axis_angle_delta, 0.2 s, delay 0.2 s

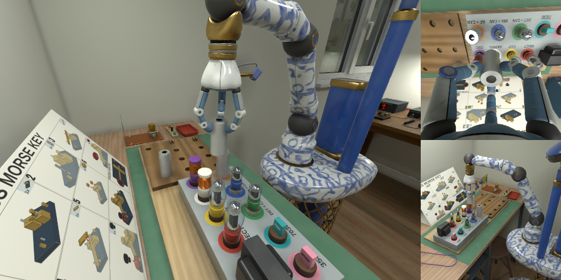R 513 143 265, -1 -2 -100, 49 87 -2, 36, tips 0 -25 145, 22 14 146, -24 15 146. Base. Camera 704 531 434, -36 -83 -44, -92 39 1

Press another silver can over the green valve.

position: -4.0 8.6 -1.2; rotation: 0.81 0.57 0.15 0.4; gripper: 2.1; thumb: 0.0 3.6 -2.3; index: -4.3 -2.6 -3.9; middle: 4.4 -2.8 -3.9
